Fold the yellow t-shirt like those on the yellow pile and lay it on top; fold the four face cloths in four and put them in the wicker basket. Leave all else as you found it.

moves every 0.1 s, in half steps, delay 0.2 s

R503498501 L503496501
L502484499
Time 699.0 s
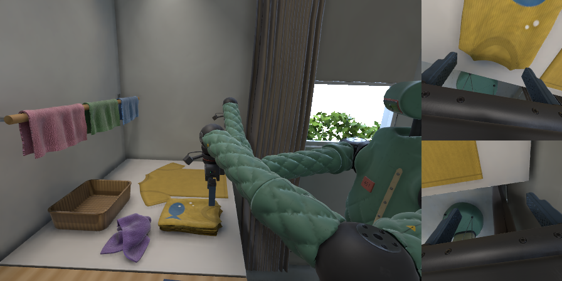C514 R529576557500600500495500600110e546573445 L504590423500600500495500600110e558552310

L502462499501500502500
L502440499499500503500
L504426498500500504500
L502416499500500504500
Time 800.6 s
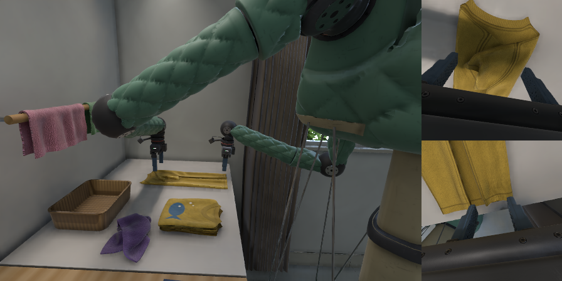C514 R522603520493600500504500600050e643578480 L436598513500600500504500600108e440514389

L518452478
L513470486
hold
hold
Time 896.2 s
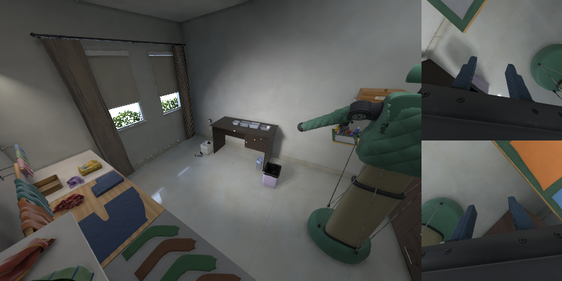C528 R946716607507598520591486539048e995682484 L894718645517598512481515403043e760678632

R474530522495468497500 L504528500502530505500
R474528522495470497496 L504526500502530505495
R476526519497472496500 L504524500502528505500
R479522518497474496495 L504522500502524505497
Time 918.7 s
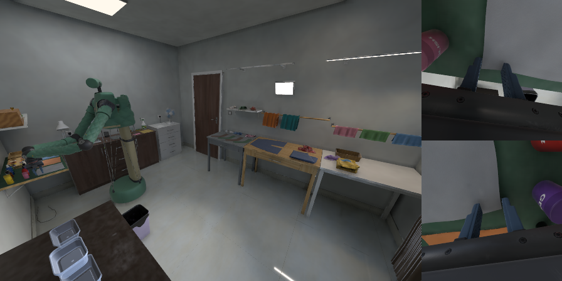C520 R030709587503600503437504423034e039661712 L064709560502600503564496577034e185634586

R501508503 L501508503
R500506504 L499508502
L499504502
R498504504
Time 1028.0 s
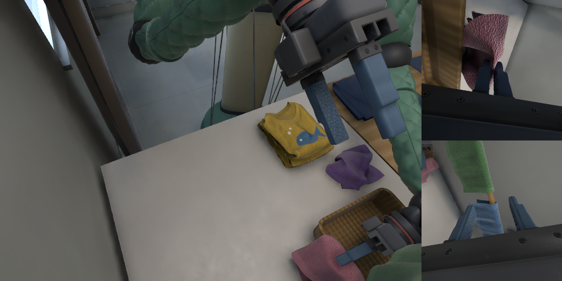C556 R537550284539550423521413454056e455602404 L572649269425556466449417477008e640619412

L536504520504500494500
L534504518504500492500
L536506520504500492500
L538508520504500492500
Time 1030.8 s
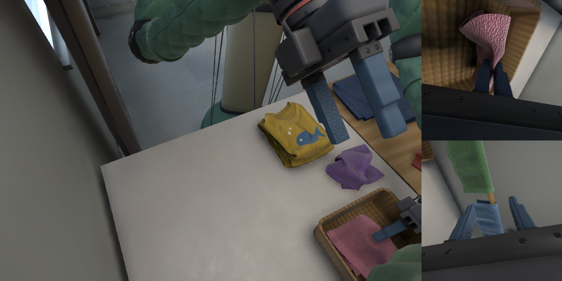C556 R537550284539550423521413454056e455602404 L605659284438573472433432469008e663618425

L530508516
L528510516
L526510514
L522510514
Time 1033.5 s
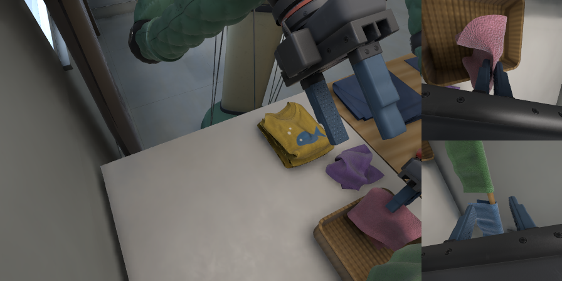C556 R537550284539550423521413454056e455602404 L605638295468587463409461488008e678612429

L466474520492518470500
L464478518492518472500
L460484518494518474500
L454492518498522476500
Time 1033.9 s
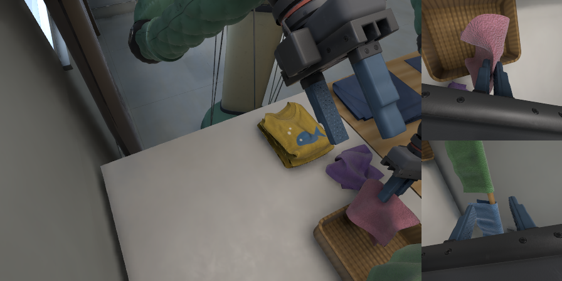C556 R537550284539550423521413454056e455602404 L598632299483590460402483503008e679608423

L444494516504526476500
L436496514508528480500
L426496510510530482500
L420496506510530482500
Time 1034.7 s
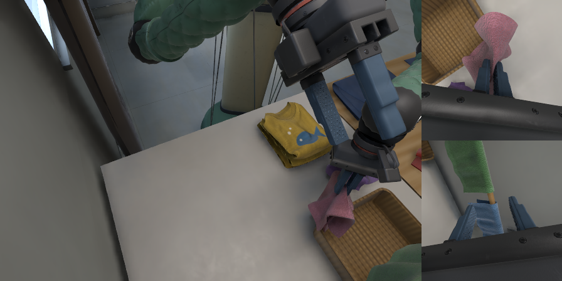C556 R537550284539550423521414454056e455602404 L573632303496596471408507538008e667604405

L414496506510530484500
L418496506510530486500
L424498504510528490500
L426502504512528496500
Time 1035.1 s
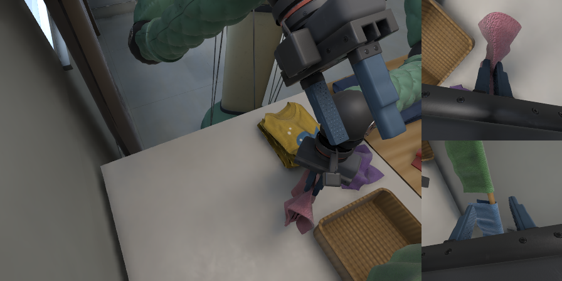C556 R537550284539550423521413454056e455602404 L555632303502598478419514557008e653601394

L426508504512528498500
L430510504512528498500
L432516506512526498500
L438516504510524500500
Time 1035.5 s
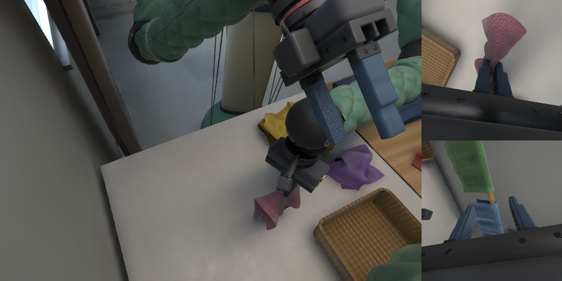C556 R536550284539550423521413454056e455602404 L540633304503599486433512573008e641599386

L444520506510524500500
L452520506510522500500
L460520510508520500500
L468524510506518500500
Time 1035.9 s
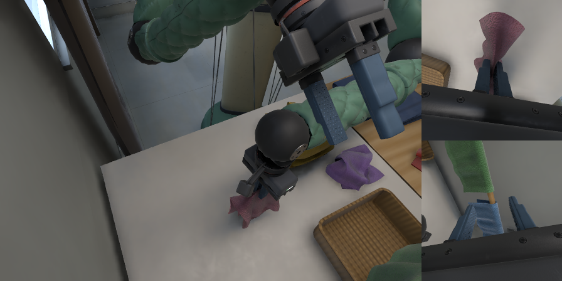C556 R536550284539550423521413454056e455602404 L527638304502600494447506585008e630597382

L474532512506514502500
L480536510506510502500
L488526508504506502500
hold
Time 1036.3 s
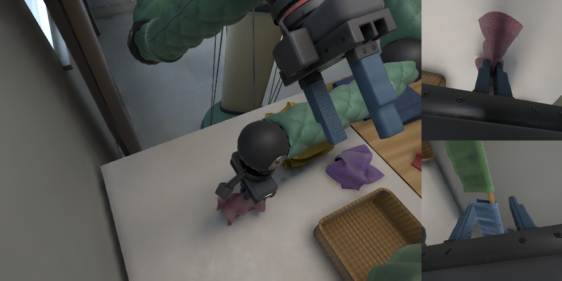C556 R536550284539550423521413454056e455602404 L521644306501600499457501590008e623597381

hold
hold
hold
L502496502
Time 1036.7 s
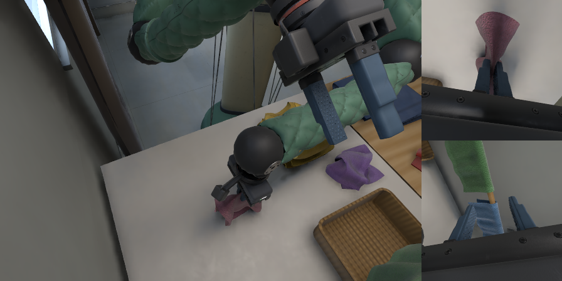C556 R536550284539550423521413454056e455602404 L519647306500600500458500591008e621598381

L504496502
hold
L502496502
hold
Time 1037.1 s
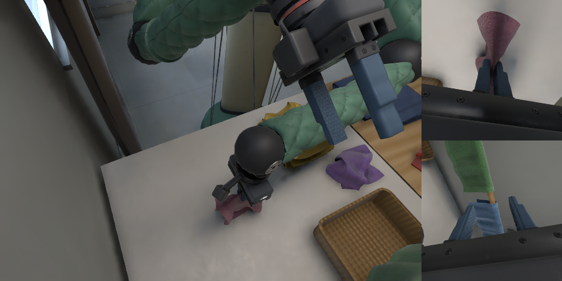C556 R536550284539550423521413454056e455602404 L520646306500600500458500591008e622598381

hold
hold
hold
hold
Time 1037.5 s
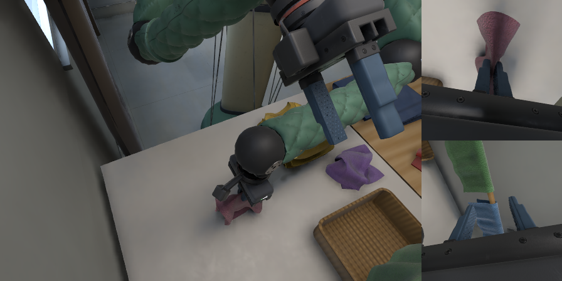C556 R536550284539550423521413454056e455602404 L520646306500600500458500591008e622598381

hold
hold
hold
hold
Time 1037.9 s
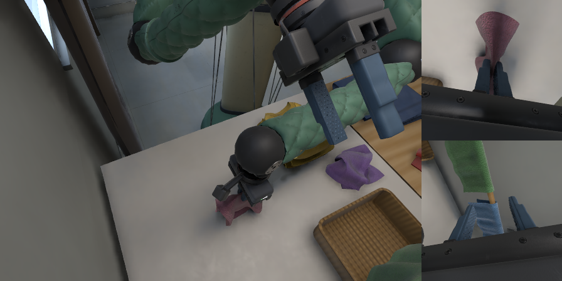C556 R536550284539550423521413454056e455602404 L520646306500600500458500591008e622598381

hold
hold
L498508508498500500500
L496518512494500498500
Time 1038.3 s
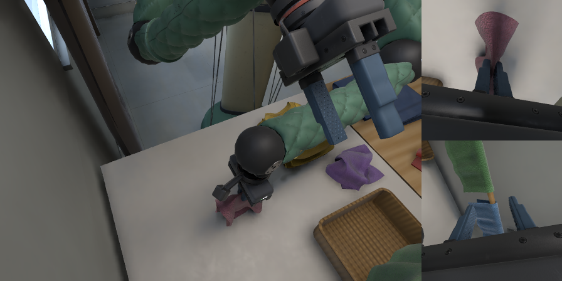C556 R536550284539550423521413454056e455602404 L520646306500600500458500591008e622598381

L494526518492502496500
L494524518490502496500
L492524520488500496500
L492522522488500494500
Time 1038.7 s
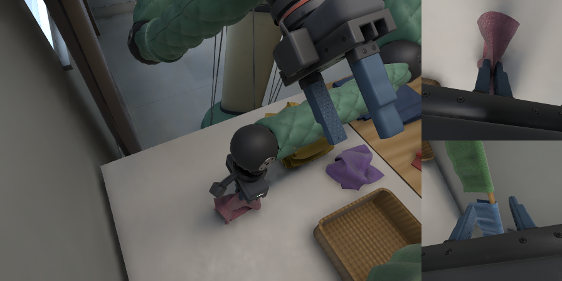C556 R536550284539550423521413454056e455602404 L518651309502600495459506591008e622600383

L492518522486500494500
L492516524484500492500
L492514524484500492500e492502502
L490514524484500492500
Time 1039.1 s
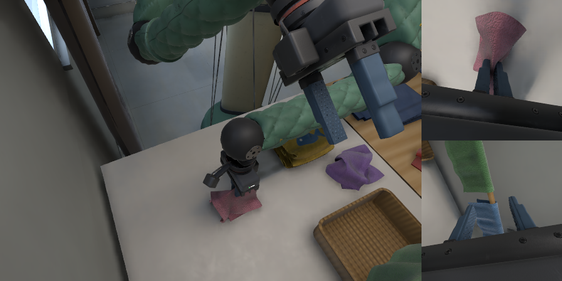C556 R536550284539550423521413454056e455602404 L517656313507599485459516590008e622602386

L490514522482500492500
L490514524482500492500
L492514524480500492500
L492514524480500492500
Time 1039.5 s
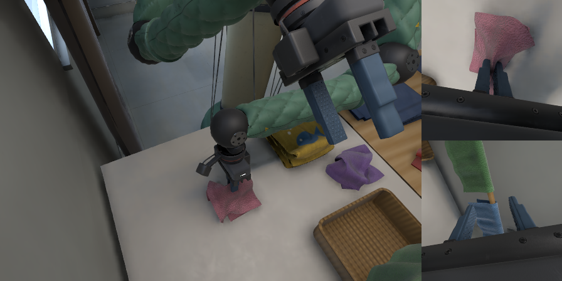C556 R536550284539550423521413454056e455602404 L515659317512596475460528587008e622603387

L492516524482500492500
L492514522482500492500
L494514522480500492500
L492512520480500492500
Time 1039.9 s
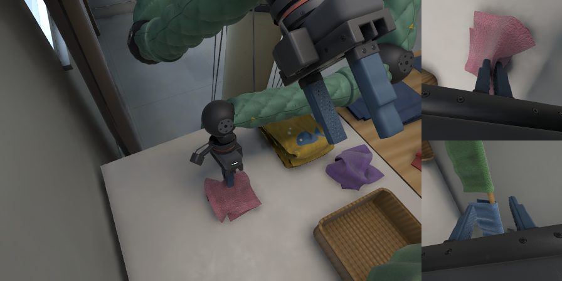C556 R536550284539550423521413454056e455602404 L513663321517591463462541583008e621605389

L492510520482500492500
L492512522482500492500
L494512522482500490500
L494512520482500492500
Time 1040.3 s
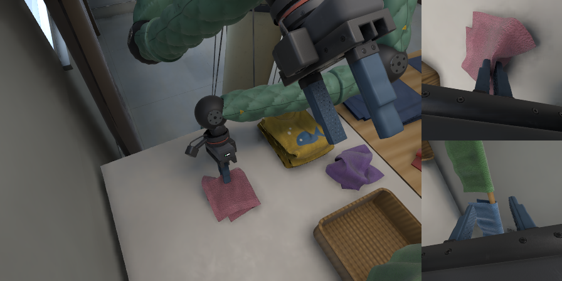C556 R536550284539550423521413454056e455602404 L511666326523583450465555576008e618608391

L494510518484500492500
L494510518484500492500
L494508518484500492500
L494508518486500494500
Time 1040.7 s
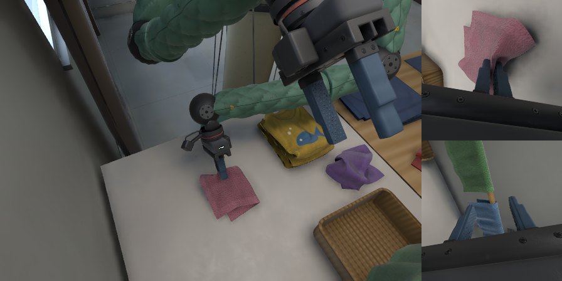C556 R536550284539550423521413454056e455602404 L509669330528575440469566568008e615609393

L494506518488500496500
L494506520488500496500
L494506520488500496500
L492504520490500496500e480500500
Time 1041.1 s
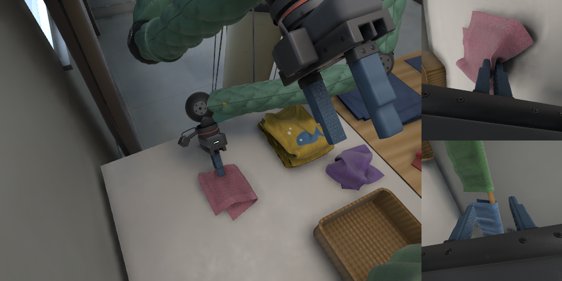C556 R536550284539550423521413454056e455602404 L507671333531568434471573562008e612611394

L496500514494500496500
hold
hold
hold
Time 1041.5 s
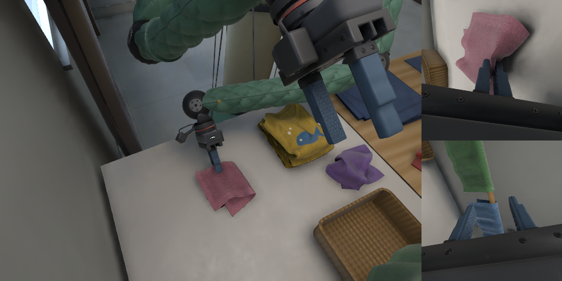C556 R536550284539550423521413454056e455602404 L506672336532564431473577559008e610611394

hold
L502494500500500500505
L504492498500500500518
L506488494
L506486492
hold
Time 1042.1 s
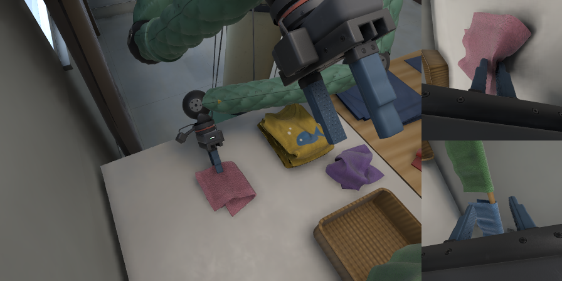C556 R536550284539550423521413454056e455602404 L506672335532564431473576559025e610611394

L502492502
L500492510
L496486516
L492482522
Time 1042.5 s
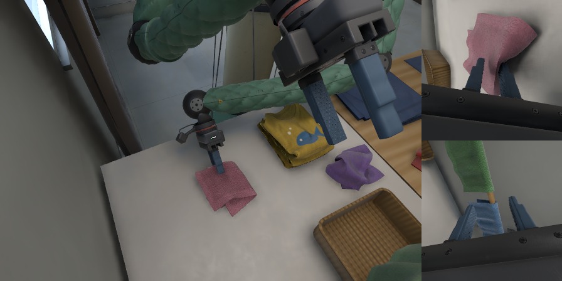C556 R536550284539550423521413454056e455602404 L507670334532564431473576559026e611610393

L490480526
L490480528
L490480526
L492480524
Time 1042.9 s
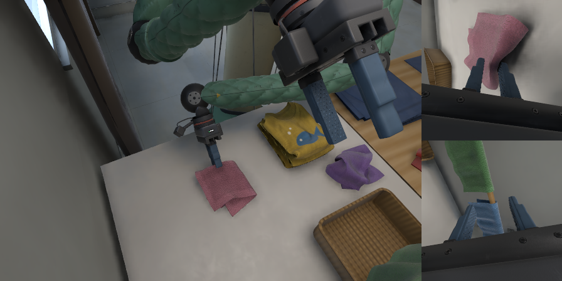C556 R536550284539550423521413454056e455602404 L505667339532565431473576559026e610611394

L494482520500500502507
L506478514500504504500
R504498502 L518470510500508508516
R500512502502500502500 L530462506500512512500e558486486
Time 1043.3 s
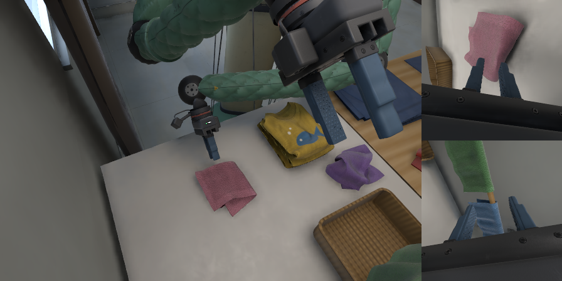C556 R536550284539550423521413454056e456602404 L503663343531565430473576559031e611611395

R498526502506500504497 L536458504500512514511e566482486
R494538502508500504500 L540454504500514514500e574482488
R492542504510502506500 L542454504500516516508e580482492
R490550504510502506500 L546454502500516516500e588478494
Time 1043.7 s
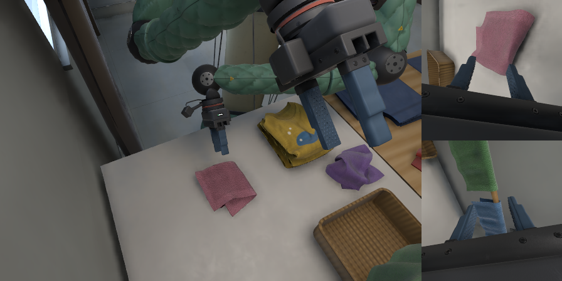C556 R535555284538553425522415451053e455603405 L510655344518567428472573562053e625608393

R490550504510500506500 L550454500502514518500
R486558504512500506500 L556454498502514518500
R486558506514502508497 L558452496502514518504
R486562506514502508500e500508508 L560454490500514518500
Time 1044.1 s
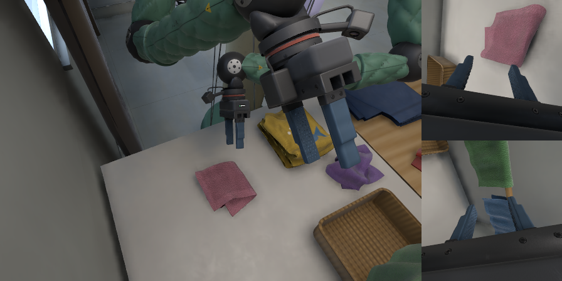C556 R533566285536561429525420445053e452604408 L520646344502569428470569566061e644604393

R488562508514502508500 L560456488502512518500
R486568510514500508500 L562460484502512516500e592456506
R484568510514500508497 L562460482502512516503e592450508
R484572512516502508500 L562464480500512516500e590450512
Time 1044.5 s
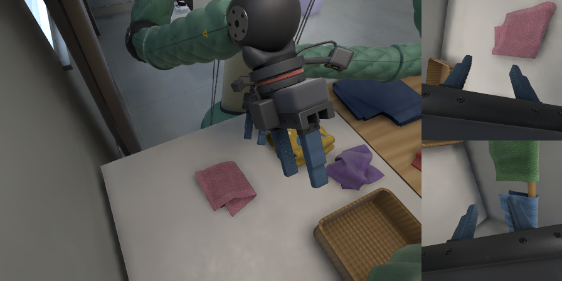C556 R530580286531569435529428437050e451606411 L532637341486570430467564570065e664597395

R484570514516502508500 L558466480500510516500
R484574516518502508500 L558472480500510514500
R486572516518500508497 L552476482502510512500
R486572520520500510500 L544478484502508510500
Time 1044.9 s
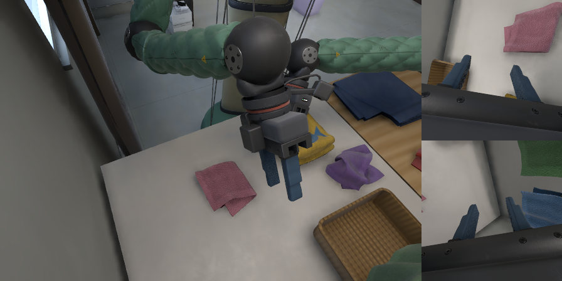C556 R527594287527577442532436430047e450607413 L543631337475568431466560572068e678589398

R482574522520500510500e506504504 L536482484500506508503
R480572524520500510500e508506504 L520490492500504506500
R482574528522500510497
R480570528522500510500
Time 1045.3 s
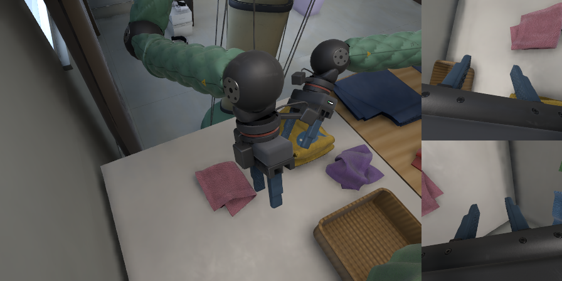C556 R524610291521586453536449422044e448608415 L552628334467566433466558574068e691582402

R480568528520500508500
R482568526520500508500
R484570526520500510497
R486566524520500510500
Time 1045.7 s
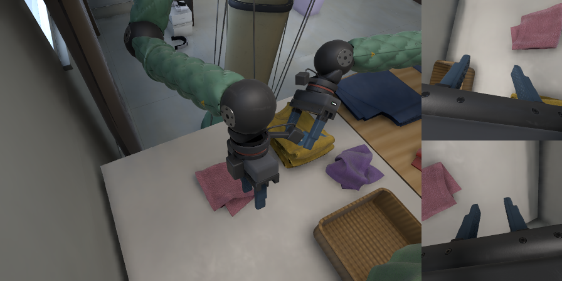C556 R521625296516593467539463415041e448610417 L553627333466566434466557575071e693581403

R488562522518500508500
R490560518516500508500e520504494
R490560518514500506500
R492558516512500506500
